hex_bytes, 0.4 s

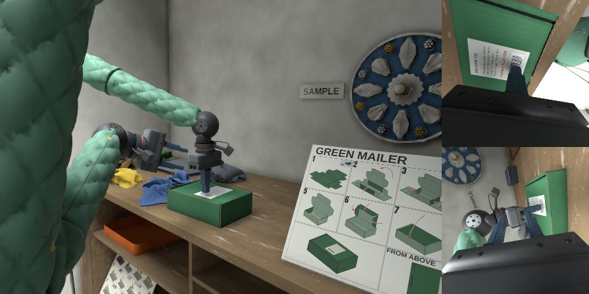R -115 168 867, 79 32 52, -22 94 -26, 40. L -48 285 958, 0 100 1, -65 1 -76, 0. Base. Camera 379, 0 15 99, 100 -1 0

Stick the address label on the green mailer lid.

7FF800802800800800A23803814890800800800FFC800800800
